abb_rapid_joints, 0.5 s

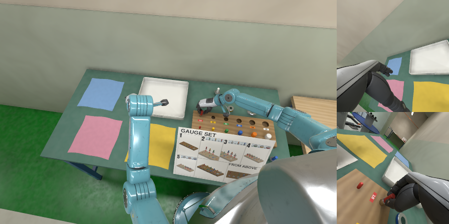R joints 32 38 -43 67 74 -39 -39, 517 -277 916, 6 4 -100, 77 63 7, 4, tips 16 36 124, 21 58 126, 4 52 124. L joints 50 1 -29 91 7 -101 29, 559 83 1191, 0 0 -100, -100 0 0, 96, tips 15 12 123, 21 -106 124, 4 -106 125. Torso joints 499. Base. Camera 159 185 1834, 44 -27 -86, -55 -83 -2
T_ROB_R: MoveAbsJ [31.7,37.9,-43.1,66.6,74.4,-38.6,-38.6], vmax, fine, tool0;
T_ROB_R: g_MoveTo 4.1;
T_ROB_R: Set_thumb [15.7,36.1,124.4];
T_ROB_R: Set_index [21.3,58.3,126.1];
T_ROB_R: Set_middle [4.4,52.1,123.5];
T_ROB_L: MoveAbsJ [50.4,1.1,-28.8,90.6,6.8,-100.6,29.4], vmax, fine, tool0;
T_ROB_L: g_MoveTo 96.0;
T_ROB_L: Set_thumb [15.1,12.0,123.1];
T_ROB_L: Set_index [21.2,-105.6,124.2];
T_ROB_L: Set_middle [4.1,-106.2,125.3];
Set_torso [498.9];
Set_base [0.0,0.0,0.0];

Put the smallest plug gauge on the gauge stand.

T_ROB_R: MoveAbsJ [31.6,36.5,-42.9,64.0,75.6,-37.7,-41.3], vmax, fine, tool0;
T_ROB_R: g_MoveTo 0.0;
T_ROB_R: Set_thumb [18.6,52.0,119.3];
T_ROB_R: Set_index [20.3,43.3,120.1];
T_ROB_R: Set_middle [4.5,51.5,123.2];
Set_base [0.1,0.1,0.0];
